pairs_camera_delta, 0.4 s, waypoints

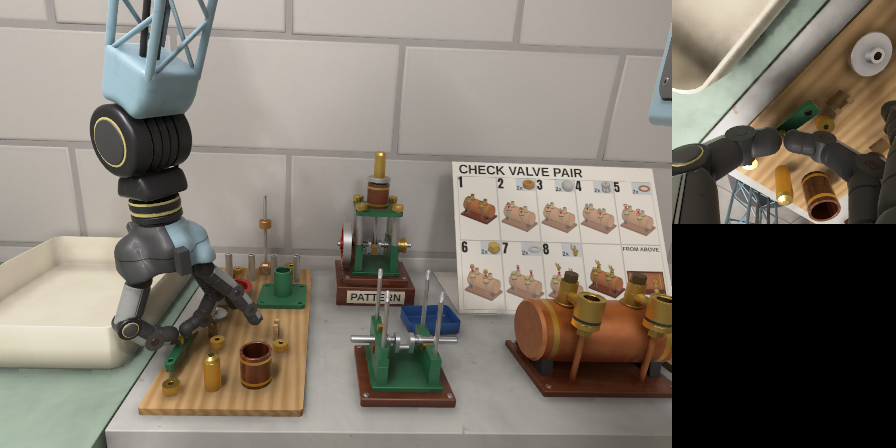R -219 157 572, 2 93 35, 73 -26 64, 1, tips 0 -15 159, 30 103 173, 0 10 161, -30 102 173. Base. Camera 376, 4 -96 -29

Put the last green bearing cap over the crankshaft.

position x=+16 y=-76 z=-23 grip=-1 thumb thumb_x=+0 thumb_y=+10 thumb_z=-7 index index_x=+0 index_y=-8 index_z=+4 middle middle_x=+0 middle_y=-16 middle_z=-10 ring ring_x=+0 ring_y=-8 ring_z=+3 | base forward=+0 left=+0 turn_left=+0.0
